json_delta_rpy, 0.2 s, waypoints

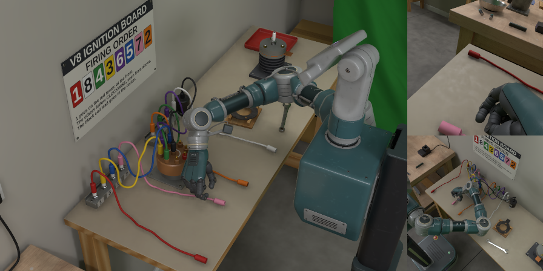R 397 -12 30, -36 -4 -93, -10 100 0, 12, tips 17 27 106, 17 66 107, 7 43 74, -10 40 66, -22 39 59. Base. Camera -128 1003 1209, 36 -68 -64, -88 -48 0

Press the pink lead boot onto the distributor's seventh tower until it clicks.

{"arm": {"position": {"x": -2.2, "y": -0.5, "z": -1.0}, "thumb": {"thumb_x": 0.5, "thumb_y": -0.5, "thumb_z": 0.1}, "index": {"index_x": -0.3, "index_y": 0.2, "index_z": -0.2}, "middle": {"middle_x": 0.0, "middle_y": 0.1, "middle_z": 0.2}, "ring": {"ring_x": 0.0, "ring_y": -0.1, "ring_z": -0.1}, "little": {"little_x": 0.1, "little_y": -0.1, "little_z": 0.2}}}
